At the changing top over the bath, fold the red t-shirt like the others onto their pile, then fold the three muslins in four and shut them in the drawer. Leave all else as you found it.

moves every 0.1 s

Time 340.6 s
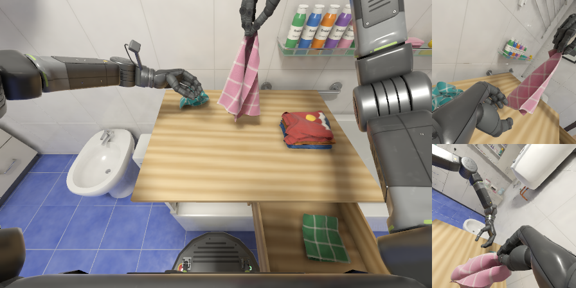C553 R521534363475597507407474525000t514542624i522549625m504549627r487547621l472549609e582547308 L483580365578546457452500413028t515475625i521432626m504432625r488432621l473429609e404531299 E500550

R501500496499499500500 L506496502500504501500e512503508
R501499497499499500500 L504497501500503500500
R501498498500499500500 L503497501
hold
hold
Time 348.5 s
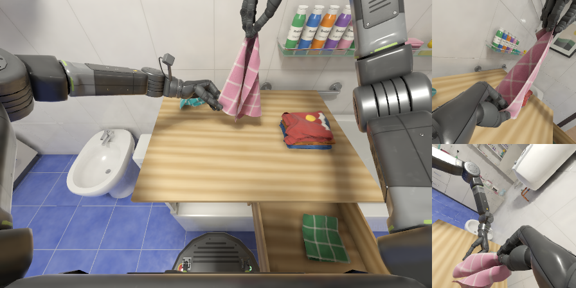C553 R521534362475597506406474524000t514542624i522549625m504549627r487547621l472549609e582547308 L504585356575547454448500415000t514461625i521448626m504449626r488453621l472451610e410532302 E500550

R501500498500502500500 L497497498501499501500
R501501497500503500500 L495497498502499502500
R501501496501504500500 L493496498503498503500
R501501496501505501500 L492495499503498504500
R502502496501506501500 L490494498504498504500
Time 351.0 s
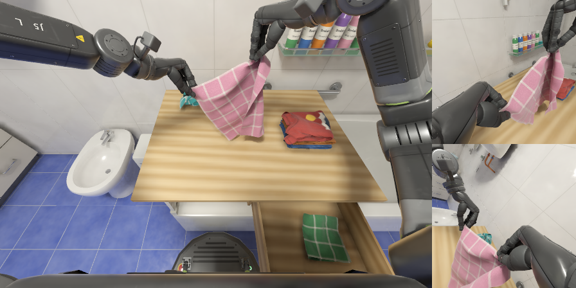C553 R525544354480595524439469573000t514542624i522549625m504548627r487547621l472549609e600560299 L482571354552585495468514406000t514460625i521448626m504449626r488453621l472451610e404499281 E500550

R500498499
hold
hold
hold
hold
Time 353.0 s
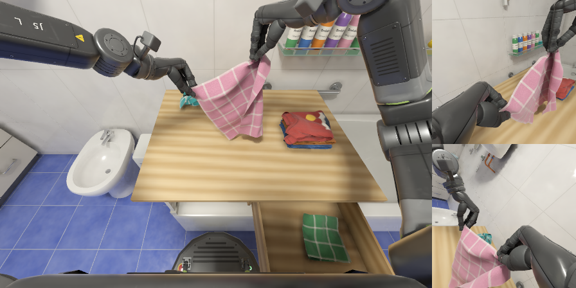C553 R525544354480595524439469573000t514542624i522549625m504548627r487547621l472549609e600559299 L483571354552585495468514407000t514460625i521448626m504449626r488453621l472451610e404499281 E500550

hold
hold
hold
hold
hold
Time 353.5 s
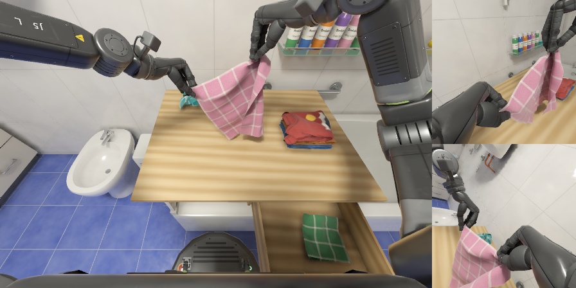C553 R525544354480595524439469573000t514542624i522549625m504548627r487547621l472549609e600559299 L483571354552585495468514407000t514460625i521448626m504449626r488453621l472451610e404499281 E500550

hold
hold
hold
hold
hold
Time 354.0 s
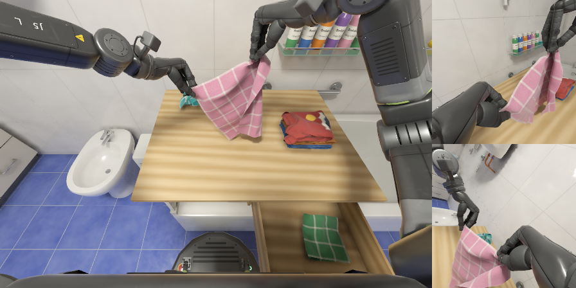C553 R525544354480595524439469573000t514542624i522549625m504548627r487547621l472549609e600559299 L483571354552585495468514407000t514460625i521448626m504449626r488453621l472451610e404499281 E500550

R500499499500501500500
L500499499501500500500
L500499499502499499500
R500499498500501500500 L500499498503498498500
L500498498504498498500
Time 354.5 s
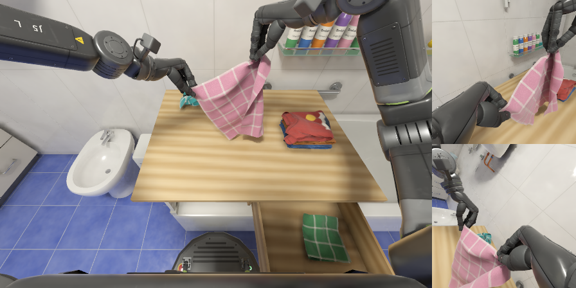C553 R525544354480595524440469574000t514542624i522549625m504548627r487547621l472549609e600559299 L483571354553585497468516406000t514460625i521448626m504449626r488453621l472451610e403500281 E500550

R500499498500502500500 L499498498505497498500
R500500498 L499498498506497497500
R500500498500502500500 L499498498507496496500
R500500498500502500500 L500497497507496496500
R500500498500502500500 L499497496507495498500e489508498
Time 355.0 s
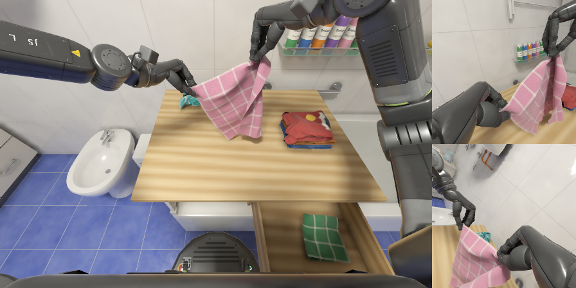C553 R525544354481595525443469576000t514542624i522549625m504548627r487547621l472549609e600559299 L483570354558581510476528407000t514460625i521448626m504449626r488453621l472451610e399502279 E500550

R500500498500502500500 L498497496507495498500
R500501497500502500500 L497498496507495498500
R499501497500503500500 L498497497506496499500
R500501497500504500500 L498496497505497502500e499499498
R500501497501504500500 L500495497503498505500e507489497
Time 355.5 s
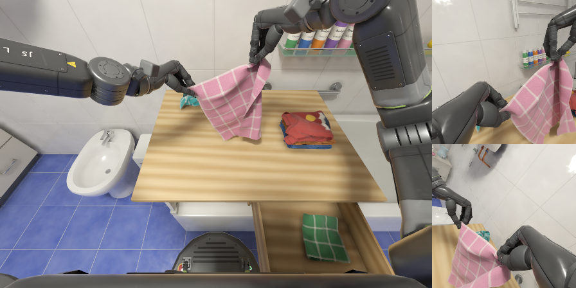C553 R525546353482595525446469579000t514542624i522549625m504548627r487547621l472549609e600560299 L481569354557579523483539409000t514460625i521448626m504449626r488453621l472451610e395505278 E500550

R501501496501505500500 L500494497502498507500e513482495
R501502496501506500500 L499493497501498508500e514481494
R501502496500506501500 L499492496501498509500e512482493
R500502496500505501500 L498492495501497509500e510485493
R500503496501505500500 L497492495501497509500e509486493
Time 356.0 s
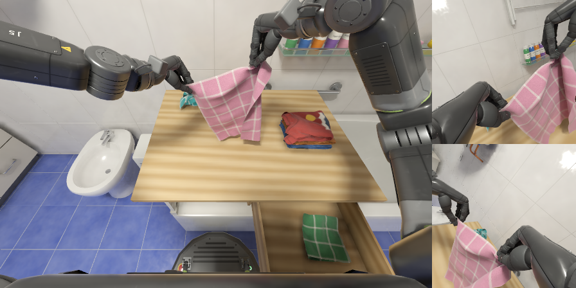C553 R525547352484595528454468583000t514542624i522549625m504548627r487547621l472549609e601560299 L480566352545585527481538410000t514460625i521448626m504449626r488453621l472451610e400496275 E500550

R500503495501506500500 L497491495501498509500e508487492
R500503495501506500500 L497490495501498509500e508486491
R500504494500505500500 L497489494501498508500e508487490
R500504495500505500500 L497489493501498508500e509486489
R500505494500506500500 L496488493501498509500e509486489
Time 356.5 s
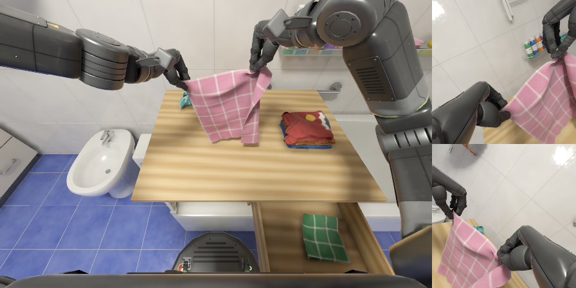C553 R526549350487594530462467587000t514542624i522549625m504548627r487547621l472549609e601561299 L478562350530590530479537409000t514460625i521448626m504449626r488453621l472451610e404490271 E500550

R500505494501506500500 L496488493501498509500e509486488
R500505493501505500500 L496487493501498509500e509487488
R501505494500505500500 L495488493501498508500e509488488
R501504495500505500500 L496488493501498507500e509488488
R500503495500504500500 L496490493501498507500e508490489
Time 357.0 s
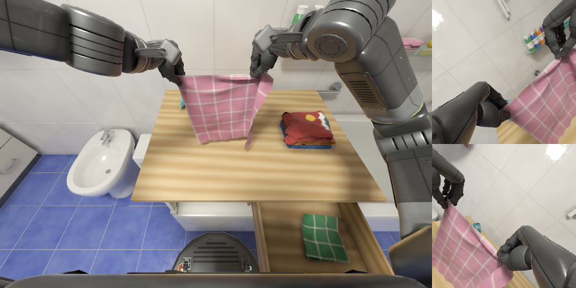C553 R526552348490594532471466590000t514542624i522549625m504548627r487547621l472549609e601562299 L475557347516593532477535409000t514460625i521448626m504449626r488453621l472451610e409484265 E500550

R500503495501503500500 L497491495501498506500e505494492
R500502496501503500500 L497493496500499504500e502496494
R500501497 L498495497e499499497
R500500498500501500500 L498497497500500502500e497501499
L499498498
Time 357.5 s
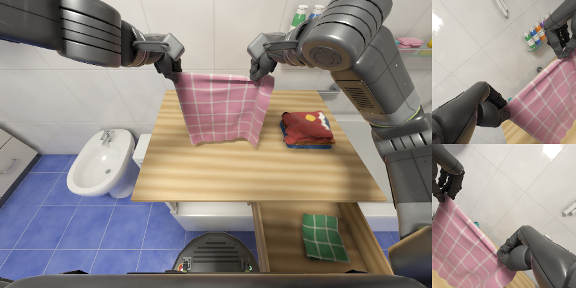C553 R526554346491594533475465590000t514542624i522549625m504548627r487547621l472549609e600563299 L474554346509594533477534409000t514460625i521448626m504449626r488453621l472451610e409482262 E500550

hold
hold
hold
hold
hold
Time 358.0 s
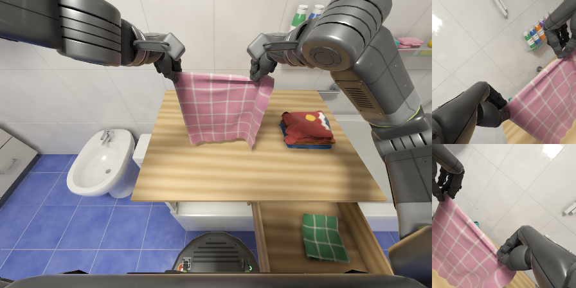C553 R526554346491594533475466591000t514542624i522549625m504548627r487547621l472549609e600563299 L474554346508594533476534409000t514460625i521448626m504449626r488453621l472451610e409482262 E500550

hold
hold
hold
hold
hold
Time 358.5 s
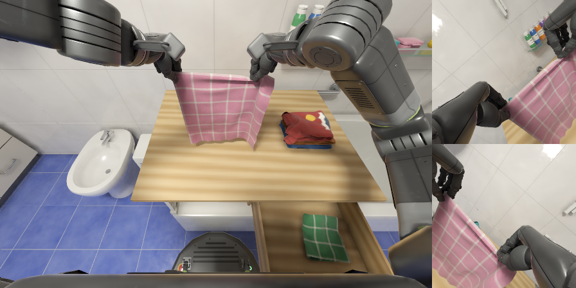C553 R526554346491594533475466591000t514542624i522549625m504548627r487547621l472549609e600563299 L474554346508594533476534409000t514460625i521448626m504449626r488453621l472451610e409482262 E500550

hold
hold
hold
hold
hold
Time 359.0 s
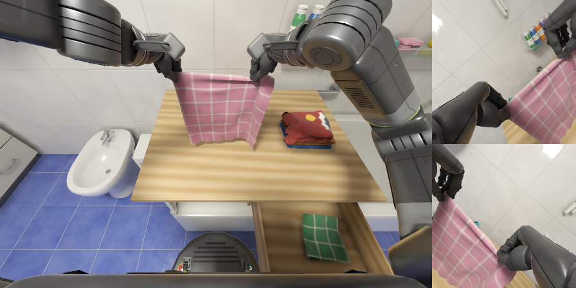C553 R526554346491594533475466591000t514542624i522549625m504548627r487547621l472549609e600563299 L474554346508594533476534409000t514460625i521448626m504449626r488453621l472451610e409482262 E500550

hold
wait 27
R500500498 L500500498e496503503
R501502497 L500502498e493506505
R501504496499499499500 L500505497e492508507
R501507496499497499500 L501507496499500500500e493509508
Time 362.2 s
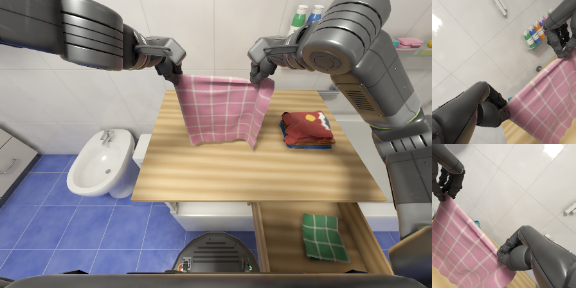C553 R526555345491594532474467591000t514542624i522549625m504548627r487547621l472549609e601563298 L474555345508594533476534409000t514460625i521448626m504449626r488453621l472451610e407484264 E500550

R502510496499496499500 L502510495e492511511
R503512495498496499500 L503513495498500500500e490514514
R503514496498495499500 L503515496498500500500e490517517
R502515497498494499500 L502515497498500501500e491518517
R501516499498495499500 L501515499498500501500e493517515
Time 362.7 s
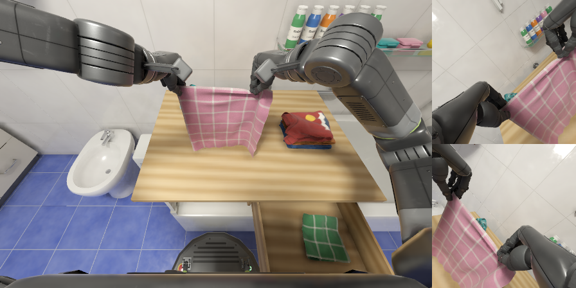C553 R527563344490595528466470589000t514542624i522549625m504548627r487547621l472549609e605567294 L475563343507595530476530408000t514460625i521448626m504449626r488453621l472451610e403491271 E500550

R500514502497496499500 L500514501498500501500e495514513
R498513507497497499500 L498513507498499500500e495515514
R497511511498497499500 L497511512498500500500e494518515
R496510517498498499500 L496511517497500500500e493521516
R496509520 L495509520e494521515
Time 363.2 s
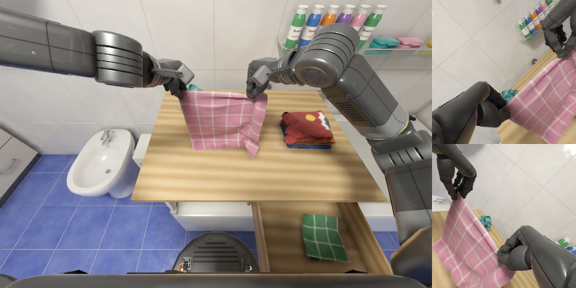C553 R526569350490597523461475588000t514542624i522549625m504548627r487547621l472549609e604570294 L474569349507597525476526406000t514460625i521448626m504449626r488453621l472451610e400500278 E500550

R495509522498499500500 L495509522498500501500e496521516
R495509522498498499500 L496509522498500501500e497521516
R496509521498498499500 L496509521e498520514
R497509520 L496509520499500500500e501516512
R497510518499499499500 L496510518498500500500
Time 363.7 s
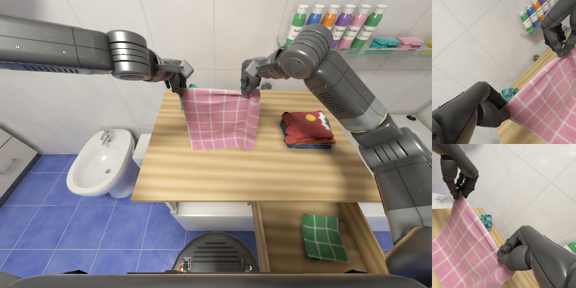C553 R524575361491598520458478588000t514542624i522549625m504548627r487547621l472549609e600571296 L472575360506597522476523406000t514460625i521448626m504449626r488453621l472451610e399509285 E500550

R497510517499500499500 L497510517
R497511516 L497511517499500501500e504512511
R498511517499500500500 L497511517499500501500e502517512
R498511517499500499500 L498511516e503515511
R498511517499500499500 L497511516499500500500e505512510
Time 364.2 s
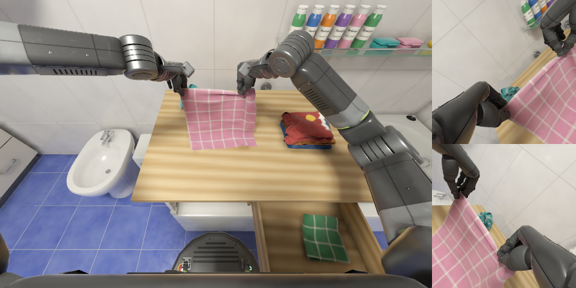C553 R523581370492598517458481589000t514542624i522549625m504548627r487547621l472549609e595573299 L471581369505598519476520405000t514460625i521448626m504449626r488453621l472451610e401516291 E500550

R498511516499500499500 L498511516499500500500e508509510
R499512516 L498511517499500500500
R500512516499501500500 L500512516499500500500
R500512516 L500512516
R500512516500502500500 L500512515
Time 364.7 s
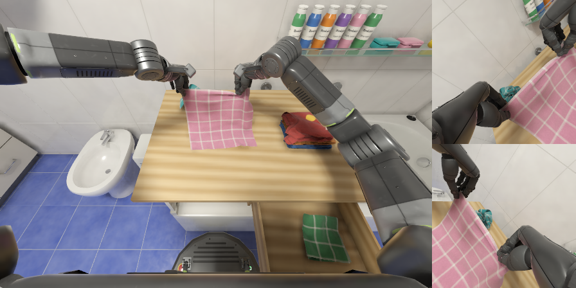C553 R522587378493599515458483589000t514542624i522549625m504548627r487547621l472549609e590574301 L470587377505598517476518405000t514460625i521448626m504449626r488453621l472451610e405521296 E500550

R500512515 L499511515
R499512514501502500500 L499512515
R500512513501502500500 L500512514
R501511512500502500500 L500511512
R500508510 L500508510
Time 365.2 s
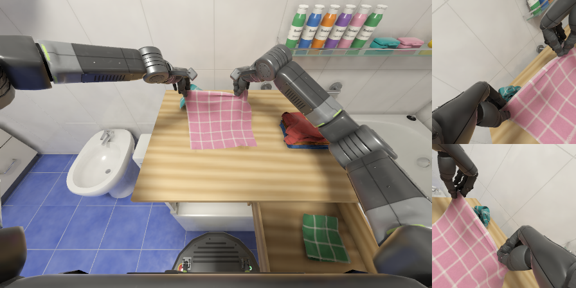C553 R522594386493599515461483591000t514542624i522549625m504548627r487547621l472549609e586576302 L470594386505598517476518405000t514460625i521448626m504449626r488453621l472451610e409526300 E500550

R500506508501501500500 L500506508
R500504506501501500500 L500505506e506502503
R500503503 L500503503
R500501502 L500500502
L500500500
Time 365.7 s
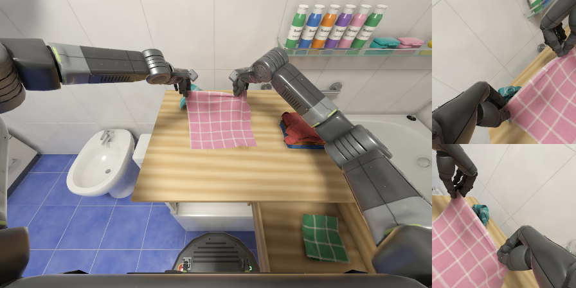C553 R522597389493599516462483591000t514542624i522549625m504548627r487547621l472549609e584576302 L470597388505598517476518405000t514460625i521448626m504449626r488453621l472451610e411527301 E500550

hold
hold
R501500499501501500500 L500500498
R501502499 L500503498501500500500
R501506498502501501500 L500506497502500500500
R500509497503501501500 L500509496503500500500
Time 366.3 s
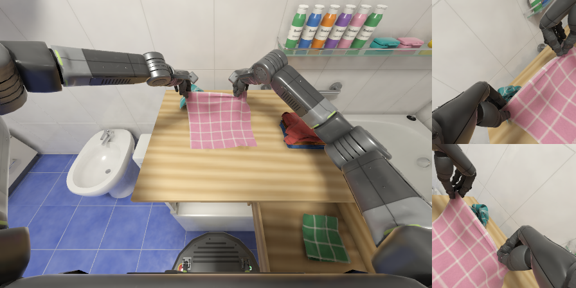C553 R522598389493598518463481591000t514542624i522549625m504548627r487547621l472549609e585577302 L470598388505598519476519405000t514460625i521448626m504449626r488453621l472451610e411528302 E500550

R500513496505502502500 L500512494504500499500
R500513496506502502500 L500514492506500499500
R501512494506502502500 L500512490507500498500
R501508492507502503500e510512489 L500509487507500498500
R501506487507502503500e513512487 L500506484507500498500
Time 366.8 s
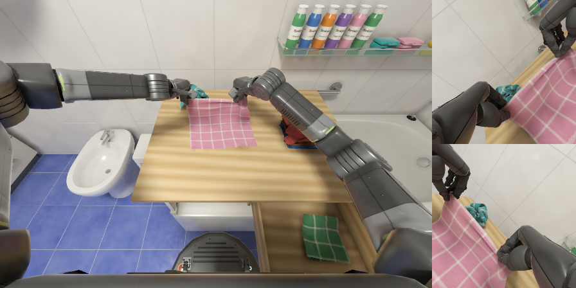C553 R522604387490596528467471590000t514542624i522549625m504548627r487547621l472549609e588584297 L470605385507596528477529407000t514460625i521448626m504449626r488453621l472451610e405536300 E500550

R502504483508502503500 L501503481508500498500
R502503479508501503500 L502503478508500498500e484516492
R503503477507501503500 L502503477508501498500e484515491
R502504477507502502500 L502504477507501498500
R502506478506502502500 L501505478506500498500
